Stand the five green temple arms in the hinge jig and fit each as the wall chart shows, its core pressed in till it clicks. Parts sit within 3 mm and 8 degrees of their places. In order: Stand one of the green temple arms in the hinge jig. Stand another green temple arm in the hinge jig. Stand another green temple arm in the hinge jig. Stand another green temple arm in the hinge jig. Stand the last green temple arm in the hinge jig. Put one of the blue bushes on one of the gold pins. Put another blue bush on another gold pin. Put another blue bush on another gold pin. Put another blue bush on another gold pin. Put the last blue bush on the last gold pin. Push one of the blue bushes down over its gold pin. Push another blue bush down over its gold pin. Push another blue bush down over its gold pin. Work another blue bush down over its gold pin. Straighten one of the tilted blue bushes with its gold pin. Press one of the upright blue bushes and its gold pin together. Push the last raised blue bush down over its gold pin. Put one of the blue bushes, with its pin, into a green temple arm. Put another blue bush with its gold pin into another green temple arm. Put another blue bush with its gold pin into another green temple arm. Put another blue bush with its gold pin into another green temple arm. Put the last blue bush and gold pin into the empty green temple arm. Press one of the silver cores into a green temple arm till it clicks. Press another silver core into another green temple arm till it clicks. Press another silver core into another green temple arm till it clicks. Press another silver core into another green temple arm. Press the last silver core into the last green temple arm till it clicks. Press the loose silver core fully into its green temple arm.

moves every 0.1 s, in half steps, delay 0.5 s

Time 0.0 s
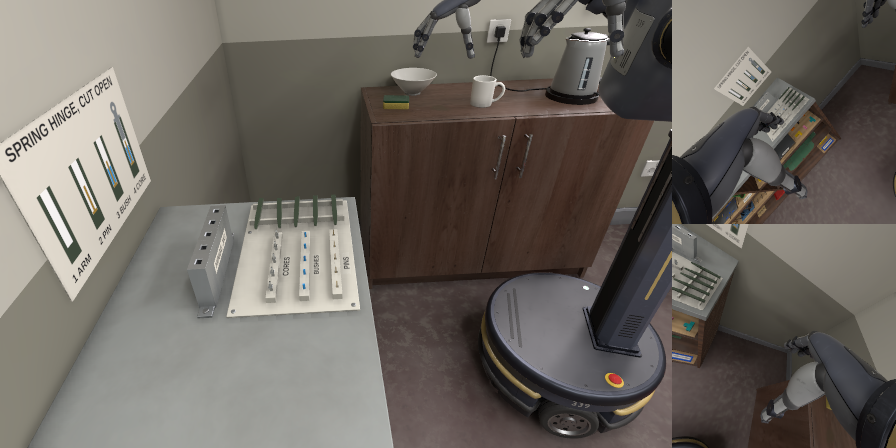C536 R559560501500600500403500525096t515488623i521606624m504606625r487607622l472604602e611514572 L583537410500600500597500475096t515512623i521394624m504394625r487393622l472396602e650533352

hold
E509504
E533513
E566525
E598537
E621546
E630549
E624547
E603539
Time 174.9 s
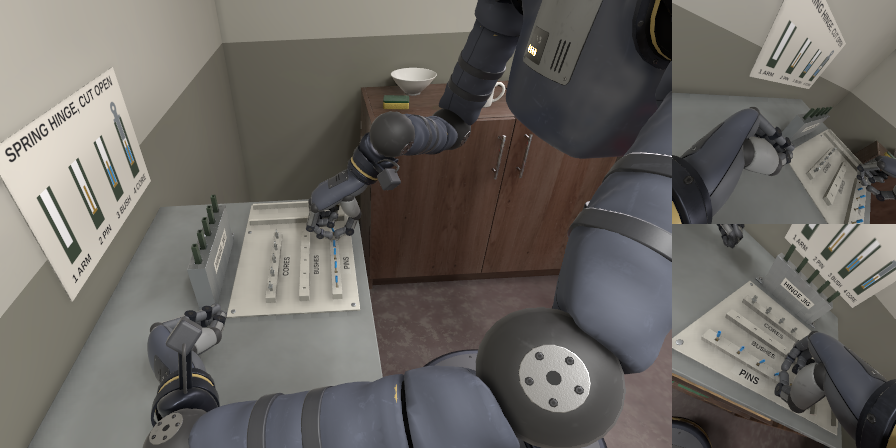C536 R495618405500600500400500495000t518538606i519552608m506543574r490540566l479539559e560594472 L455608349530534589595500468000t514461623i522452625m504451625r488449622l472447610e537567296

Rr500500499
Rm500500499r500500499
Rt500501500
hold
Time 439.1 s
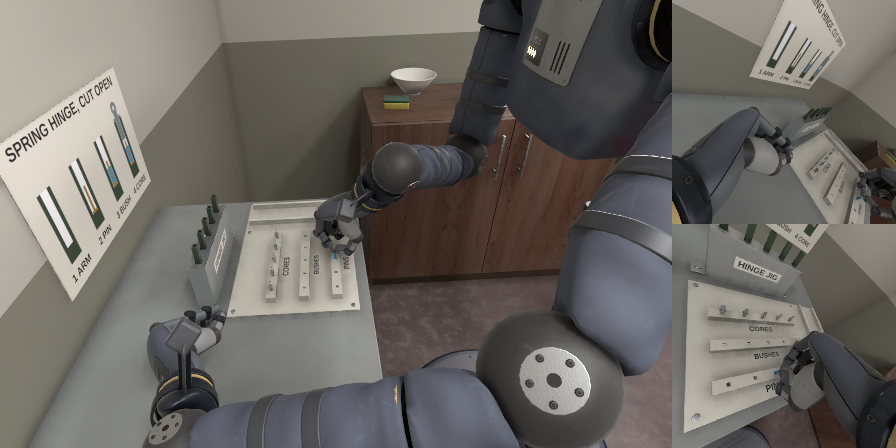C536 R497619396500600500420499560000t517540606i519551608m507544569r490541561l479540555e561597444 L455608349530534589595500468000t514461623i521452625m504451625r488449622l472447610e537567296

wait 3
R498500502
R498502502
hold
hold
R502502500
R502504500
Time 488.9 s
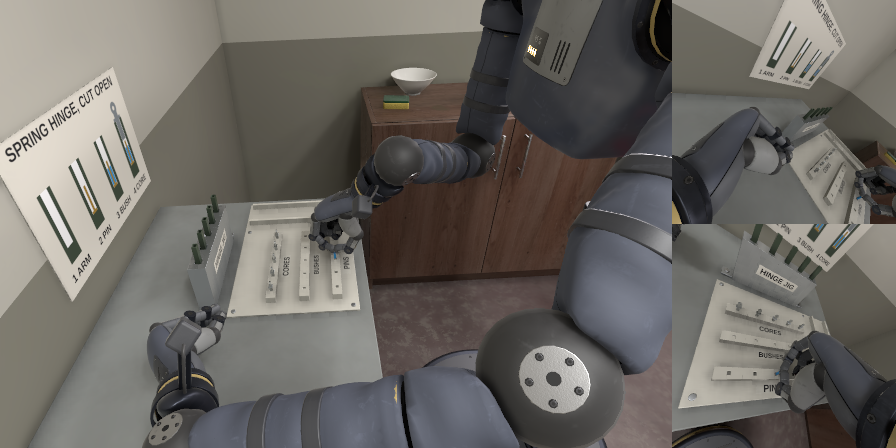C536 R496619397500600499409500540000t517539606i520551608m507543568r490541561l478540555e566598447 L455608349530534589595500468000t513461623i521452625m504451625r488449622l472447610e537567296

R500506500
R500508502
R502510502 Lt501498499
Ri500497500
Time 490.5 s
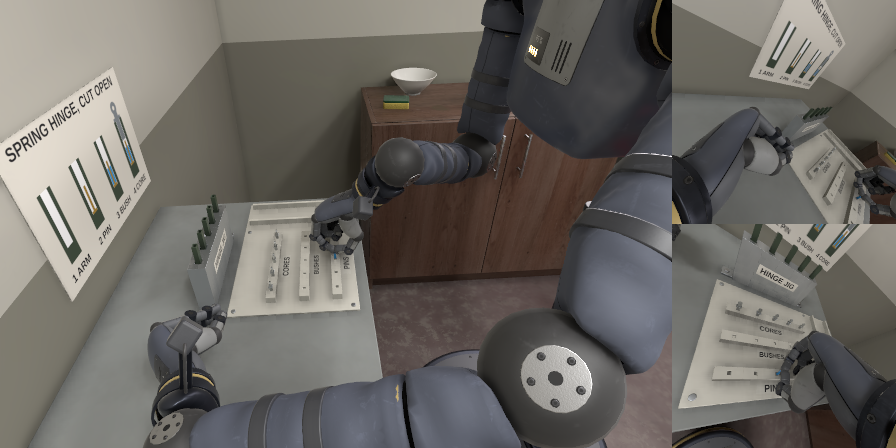C536 R496620396499600499409500541000t517540605i520550606m507543568r490541561l478540555e567598447 L455608349530534589595500468000t513461623i521452625m504451625r488449622l472447610e537567296

hold
R502528504
R502530504
R502532504
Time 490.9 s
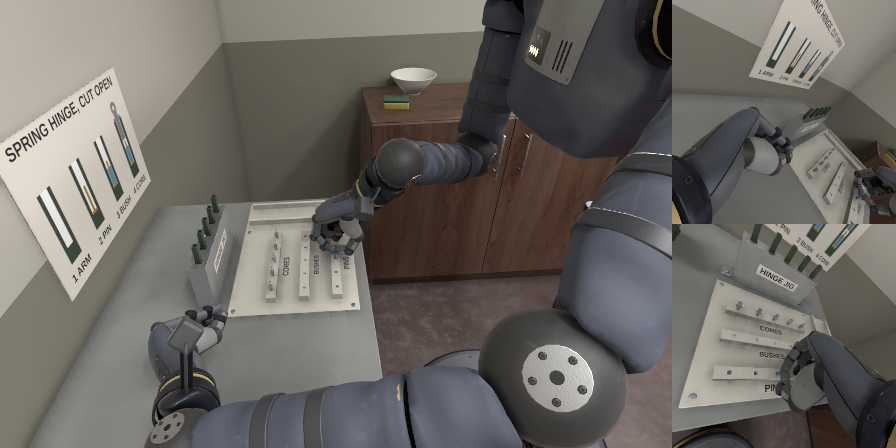C536 R496621396498600498409499540000t517540604i520551605m507543568r490541561l478540555e567598448 L455608349530534589595500468000t513461623i521452625m504451625r488449622l472447610e537567296

R502534504
R504536504t500499503i499500503m499500506r500499505l501499504
R504536504t500501503
hold
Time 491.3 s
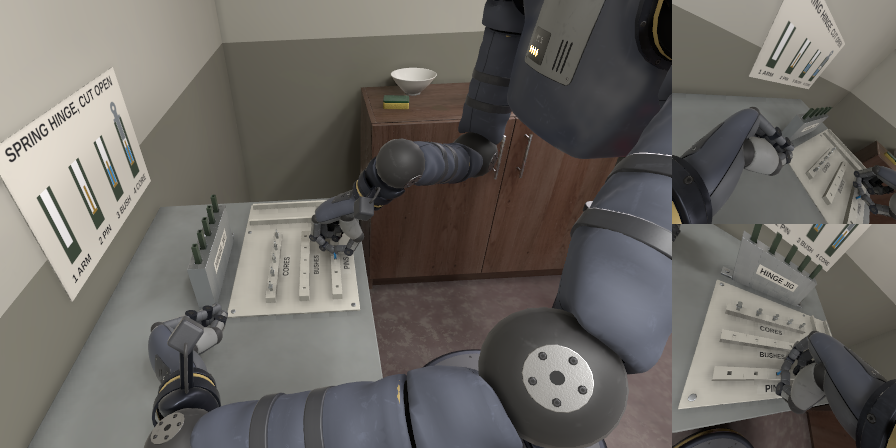C536 R496621396498600498409499540000t517540604i520551605m507543568r490541561l478540555e567598448 L455608349530534589595500468000t513461623i521452625m504451625r488449622l472447610e537567296

Rl500500501
hold
hold
Rt500497503i499503503 Lt501497499
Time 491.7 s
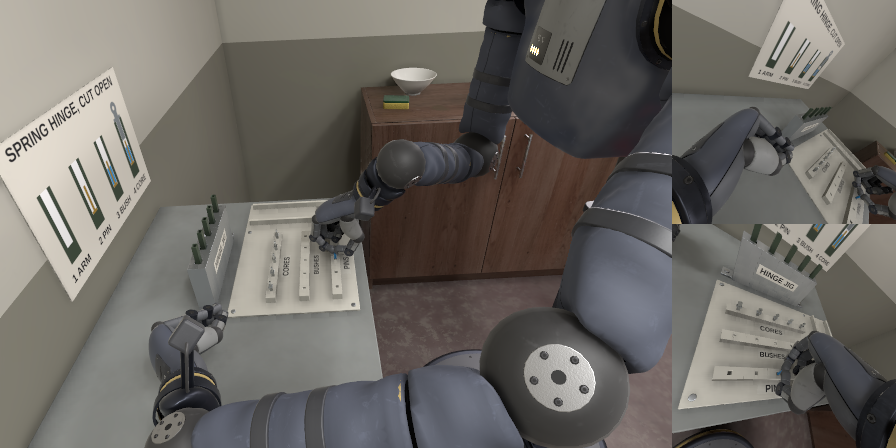C536 R496621396498600498409499540000t517539603i520551604m506543573r490540565l479539559e568598448 L455608349530534589595500468000t513461623i521452625m504451625r488449622l472447610e537567296

Rt501498503i500502503m500501498r500500498l500500498
Rm500500497r500500497
R504532506i499501504m500500497l500500497
Rm500500497r500500497
R504532504t500498504r500501498l500501498
Rm500500498
hold
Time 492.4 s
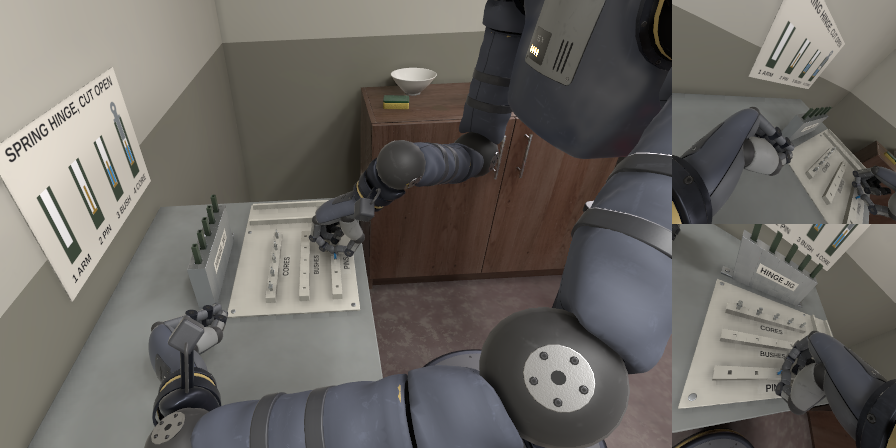C536 R496621396498600498409499540000t517539601i520551603m506544573r490540565l479539558e568598448 L455608349530534589595500468000t513460623i521451625m504451625r488449622l472447610e537567296

hold
R504528504r499500499
R504524504
R504520502 Lt501497500
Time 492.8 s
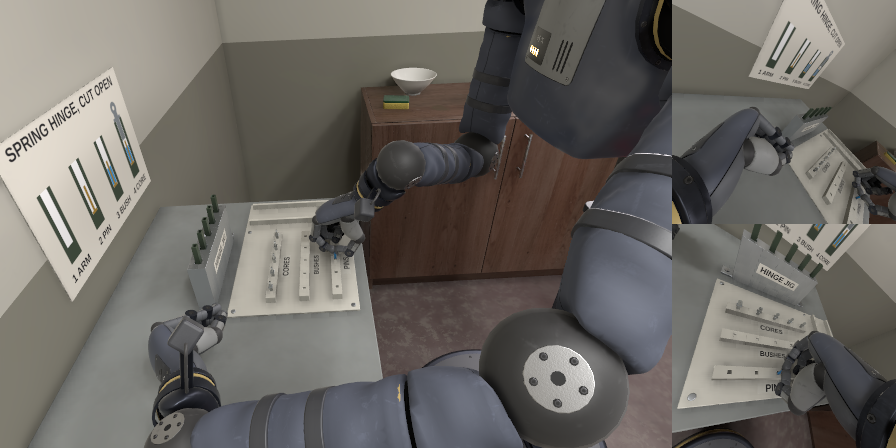C536 R496621397498600498409499540000t517539601i520551603m506544569r490541561l478540555e568598448 L455608349530534589595500468000t513460623i521451625m504451625r488449622l472447610e537567296

R502516502
R502512502
R502508502
R502506502
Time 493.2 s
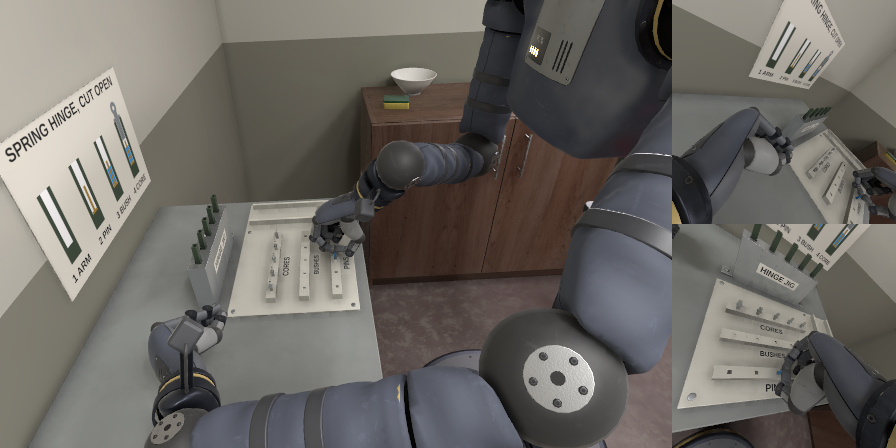C536 R496621397498600498409499540000t517539601i520551603m506544569r490541561l478540555e568598448 L455608349530534589595500468000t513460623i521451625m504451625r488449622l472447610e537567296

R502502500 Li500499500
Rt500499502
hold
Rt500500501i500499500
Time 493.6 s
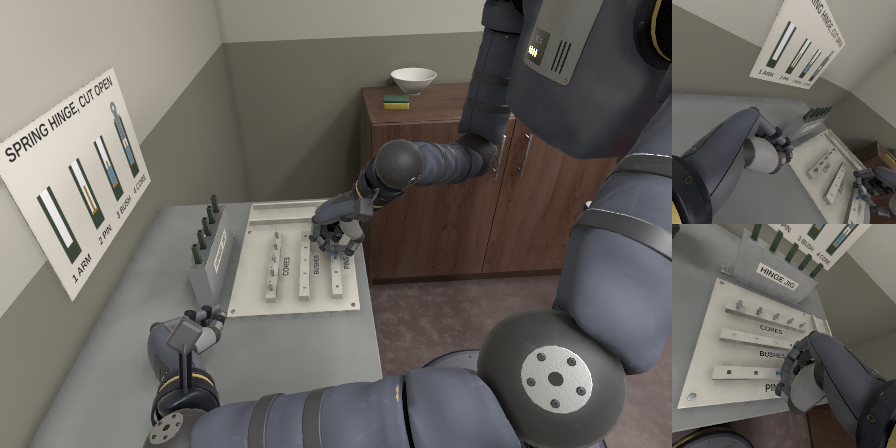C536 R496621397499600499409500541000t517539603i520551605m506543568r490541561l478540555e567598447 L455608349530534589595500468000t513460624i521451625m504451625r488449622l472447610e537567296

hold
hold
hold
R500500500 L500500500
